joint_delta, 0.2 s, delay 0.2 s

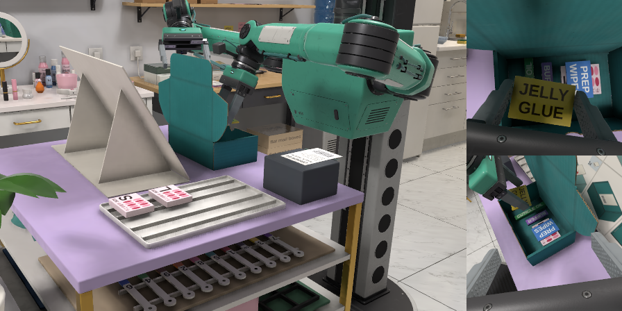R joints 101 77 -79 129 -61 55 -16, 461 -208 217, 29 73 -62, 93 -38 -1, 110. L joints 104 24 -90 123 -102 87 86, 489 5 115, 43 -8 -90, -23 -97 -2, 74. Torso joints 522. Base. Camera 1220 1018 406, -58 -76 -30, -80 60 3

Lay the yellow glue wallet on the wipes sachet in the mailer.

R501498500501499500503500 L478371473403455531656490 B500500500
